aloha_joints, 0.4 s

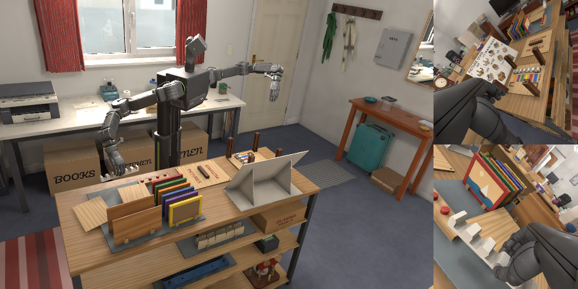R joints 114 138 -108 81 99 -58 -47, 126 -701 119, 0 -1 -100, 96 -27 0, 17, tips 13 22 104, 17 53 105, 4 52 105, -11 51 102, -22 50 92. L joints 105 69 -93 84 124 -80 -54, 507 343 341, 0 0 -100, -35 94 0, 81, tips 13 10 103, 18 -89 104, 3 -90 105, -11 -90 102, -24 -88 86. Torso joints 824. Base. Camera 1178 -1653 1079, -41 77 -48, 86 51 9
[1.839, 1.202, -1.616, 1.465, 2.162, -1.398, -0.936, 1.00, 0.013, 0.010, 0.103, 0.018, -0.089, 0.104, 0.003, -0.090, 0.105, -0.011, -0.090, 0.102, -0.024, -0.088, 0.086, 1.982, 2.413, -1.885, 1.415, 1.724, -1.006, -0.820, 0.21, 0.013, 0.022, 0.104, 0.017, 0.053, 0.105, 0.004, 0.052, 0.105, -0.011, 0.051, 0.102, -0.022, 0.050, 0.092, 0.824, 0.000, 0.000, 0.000]

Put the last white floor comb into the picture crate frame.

[1.839, 1.202, -1.615, 1.464, 2.162, -1.398, -0.937, 1.00, 0.013, 0.010, 0.103, 0.018, -0.089, 0.104, 0.003, -0.090, 0.105, -0.011, -0.090, 0.102, -0.024, -0.088, 0.086, 1.870, 2.460, -1.850, 1.851, 1.673, -0.995, -0.600, 0.03, 0.013, 0.037, 0.100, 0.018, 0.044, 0.102, 0.004, 0.047, 0.103, -0.010, 0.049, 0.101, -0.023, 0.048, 0.091, 0.824, 0.000, 0.000, 0.000]
